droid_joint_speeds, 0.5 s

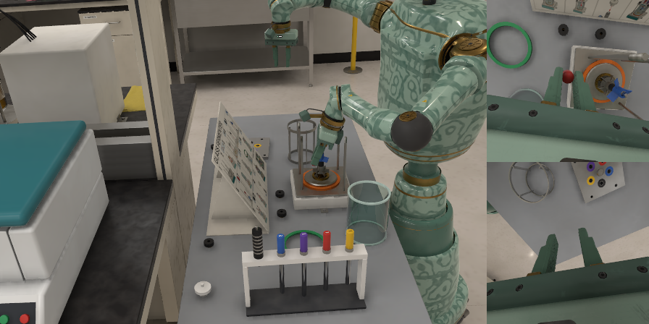R joints 114 76 -102 116 -121 115 -58, 387 -372 341, 0 0 -100, 87 -49 0, 32. L joints 77 37 -91 121 82 -94 93, 427 100 199, 32 -12 -94, -36 -93 -1, 17. Torso joints 397. Base. Camera 892 1385 982, -16 -85 -50, -97 22 -6

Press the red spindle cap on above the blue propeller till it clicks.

[0.00, 0.00, 0.00, 0.00, 0.00, 0.00, 0.00, 0.70, 0.06, -0.56, -0.12, 0.02, 0.07, -0.24, 0.42, 1.00, 0.000, 0.000, 0.000, 0.000]
